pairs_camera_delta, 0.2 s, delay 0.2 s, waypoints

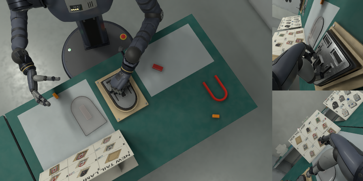R -366 2 1284, 94 33 6, -31 91 -27, 96, tips 15 -12 123, 21 106 124, 4 106 125, -13 107 122, -28 104 102. L -72 5 1433, 20 62 76, 86 -48 18, 14, tips 17 -26 107, 17 -66 108, 6 -45 63, -10 -43 56, -22 -42 51. Base. Camera 1426, 0 -26 -97

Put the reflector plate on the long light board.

R: position x=+0 y=+0 z=+0 | L: position x=+0 y=+2 z=+6 rotation rx=-1.2 ry=+0.9 rz=-0.3 grip=-1 thumb thumb_x=+0 thumb_y=+1 thumb_z=+0 index index_x=+0 index_y=-1 index_z=+0 middle middle_x=+0 middle_y=+0 middle_z=+0 ring ring_x=+0 ring_y=+0 ring_z=+0 little little_x=+0 little_y=+0 little_z=+0 | base forward=+0 left=+0 turn_left=+0.0
